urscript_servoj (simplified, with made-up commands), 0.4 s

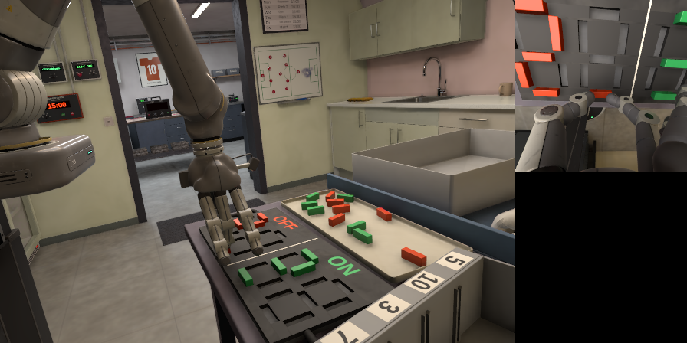R joints 11 32 -6 131 1 19 55, 436 -118 46, 1 -3 -100, 16 -99 3, 19, tips 0 -23 176, 30 125 157, 0 19 176, -30 125 157. Torso joints 842. Camera 398 -765 337, 19 95 -24, 97 -22 -11
servoj([0.1865, 0.5536, -0.1045, 2.2921, 0.0130, 0.3252, 0.9661])
rq_move(222)
set_thumb([0.000, -0.023, 0.176])
set_index([0.030, 0.125, 0.157])
set_middle([0.000, 0.019, 0.176])
set_ring([-0.030, 0.125, 0.157])
set_torso([0.842])

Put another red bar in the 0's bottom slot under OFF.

servoj([0.1877, 0.5426, -0.1043, 2.2977, 0.0113, 0.3340, 0.9604])
rq_move(202)
set_thumb([0.000, -0.030, 0.176])
set_index([0.030, 0.125, 0.158])
set_middle([0.000, 0.028, 0.178])
set_ring([-0.030, 0.124, 0.158])
set_torso([0.841])
